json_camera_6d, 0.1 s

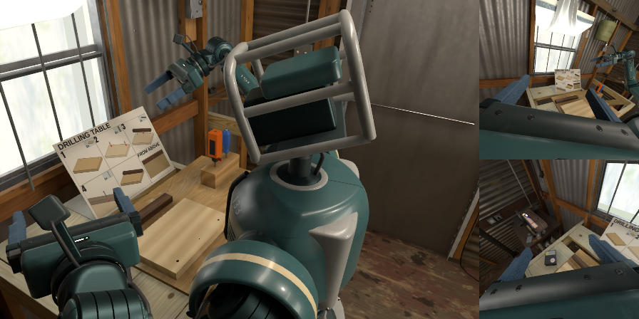R -218 -165 920, -79 60 -11, -46 -47 76, 110. L -221 66 467, -49 -39 78, 87 -21 45, 110. Base. Camera 1702, 3 -87 -50
{"right": {"position": [-0.218, -0.165, 0.920], "rotation": [-0.403, -0.650, -0.644, -0.457, -0.467, 0.757], "gripper": 0.110}, "left": {"position": [-0.221, 0.066, 0.467], "rotation": [0.006, -0.898, -0.441, 0.869, -0.214, 0.447], "gripper": 0.110}, "base": [0.000, 0.000, 0.000]}

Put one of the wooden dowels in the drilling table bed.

{"right": {"position": [-0.212, -0.148, 1.006], "rotation": [-0.586, -0.567, -0.579, -0.257, -0.548, 0.796], "gripper": 0.110}, "left": {"position": [-0.221, 0.065, 0.467], "rotation": [0.006, -0.898, -0.441, 0.869, -0.213, 0.446], "gripper": 0.110}, "base": [0.000, 0.000, 0.000]}
